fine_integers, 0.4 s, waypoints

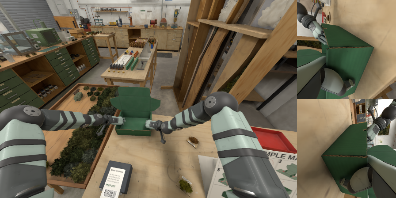R 532 -15 28, 54 -6 -84, 21 98 7, 4, tips 8 31 103, 17 46 103, 4 49 104, -10 52 102. L 559 209 29, 55 4 -84, -2 100 3, 4, tips 11 -28 103, 18 -44 104, 4 -45 104, -10 -46 101. Base. Head 0 43. Camera 132 1 665, 73 0 -68, 0 -100 0
53177,-1469,2762,2945,25500,88,389,834,3091,10267,1670,4598,10322,388,4882,10413,-1029,5152,10188,55889,20938,2944,-210,25640,432,382,1135,-2815,10278,1813,-4391,10401,410,-4523,10391,-1015,-4555,10146,0,0,0,5,7488

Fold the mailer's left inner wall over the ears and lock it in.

53206,-1342,2117,2838,25476,19,0,1516,5395,9200,1662,3698,9949,346,4313,10141,-995,4807,10074,55998,20907,1953,-352,25722,277,0,1584,-5125,9329,1644,-3174,9834,396,-4044,10108,-1005,-4229,10020,-2,-4,-6,9,7484
